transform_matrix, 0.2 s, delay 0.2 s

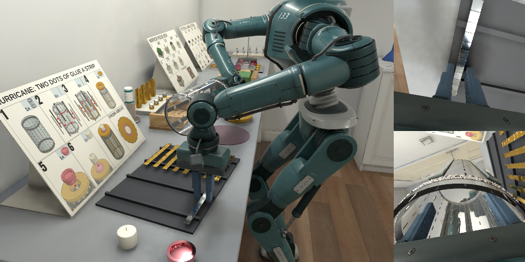R 369 266 157, 50 87 -1, -9 4 -99, 82. L 356 542 27, -1 0 -100, 94 -33 -1, 19. Base. Camera 332 1168 459, 6 -92 -40, -100 -6 0
right matrix: 0.863 -0.090 0.498 0.369 -0.496 0.044 0.867 0.266 -0.100 -0.995 -0.006 0.157; gripper: 0.082
left matrix: 0.331 0.944 -0.012 0.356 0.944 -0.331 -0.004 0.542 -0.007 -0.010 -1.000 0.027; gripper: 0.019
base: 0.000 0.000 0.000

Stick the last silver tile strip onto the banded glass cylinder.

right matrix: 0.863 -0.083 0.498 0.369 -0.494 0.057 0.867 0.266 -0.100 -0.995 0.009 0.159; gripper: 0.110
left matrix: 0.331 0.944 -0.010 0.356 0.944 -0.331 -0.003 0.541 -0.006 -0.008 -1.000 0.028; gripper: 0.007
base: 0.000 0.000 0.001
